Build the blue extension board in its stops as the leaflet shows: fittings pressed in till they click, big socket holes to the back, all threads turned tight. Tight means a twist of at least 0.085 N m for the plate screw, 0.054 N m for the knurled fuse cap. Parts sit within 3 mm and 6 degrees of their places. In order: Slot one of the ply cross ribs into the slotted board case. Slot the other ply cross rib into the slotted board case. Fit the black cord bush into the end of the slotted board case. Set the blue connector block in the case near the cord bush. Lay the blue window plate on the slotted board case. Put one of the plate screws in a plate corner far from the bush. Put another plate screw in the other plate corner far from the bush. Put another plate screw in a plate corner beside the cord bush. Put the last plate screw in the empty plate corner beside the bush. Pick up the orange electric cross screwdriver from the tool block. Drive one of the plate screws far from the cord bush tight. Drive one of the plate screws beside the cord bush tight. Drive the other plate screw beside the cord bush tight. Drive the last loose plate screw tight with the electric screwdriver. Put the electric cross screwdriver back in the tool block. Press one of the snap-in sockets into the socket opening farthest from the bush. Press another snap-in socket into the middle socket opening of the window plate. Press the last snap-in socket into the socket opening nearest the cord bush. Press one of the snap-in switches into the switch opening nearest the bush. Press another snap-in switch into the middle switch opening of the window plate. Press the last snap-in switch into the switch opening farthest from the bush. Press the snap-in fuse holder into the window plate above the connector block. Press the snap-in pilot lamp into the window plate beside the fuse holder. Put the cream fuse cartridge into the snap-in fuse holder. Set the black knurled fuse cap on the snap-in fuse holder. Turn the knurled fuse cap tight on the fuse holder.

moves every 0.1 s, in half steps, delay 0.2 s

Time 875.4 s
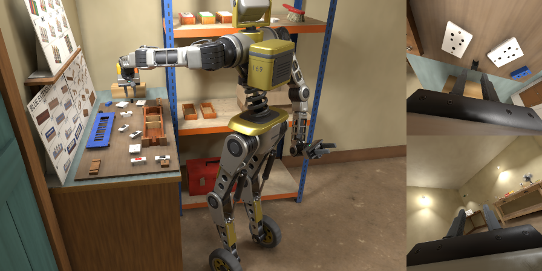C528 R641677556545451426424522439040e616636622 L399650654493593536402500479032e438580574

L500516500
L502530501
L502536501
L500532500
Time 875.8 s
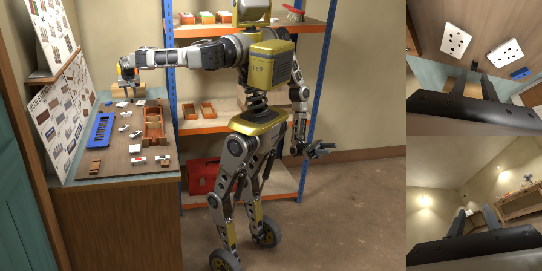C528 R642677556545451426424522439040e616636622 L399652654492593536402500479032e439581574

L500522500
L502510501
L500502500
L500500500500500500468
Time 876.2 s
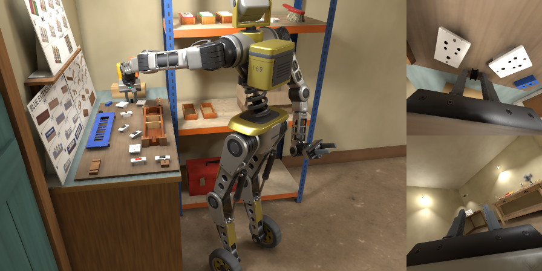C528 R641677556545451426424522439040e616636622 L399658654492593536402500479032e440585576

hold
L500500500
hold
hold
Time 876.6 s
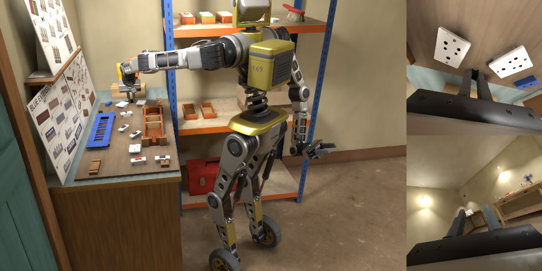C528 R641677556545451426424522439040e616636622 L399658654492593536402500479013e440585576

hold
L500498500
L501492498
L504474489499504502500
L510454474499510502500
L521442446500520500500
L531444422501530498500
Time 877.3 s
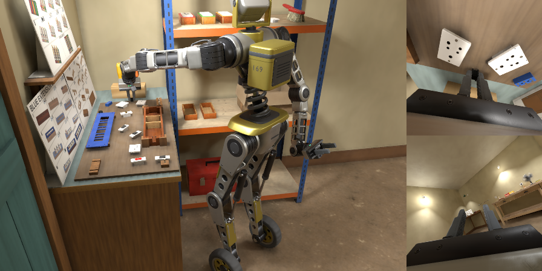C528 R641677556545451426424522439040e616636622 L400654653492593536402499481013e439583574

L537460409499536496500e472462397
L540478406498540493500e483478407
L543494402497542491500
L546500395497544489500
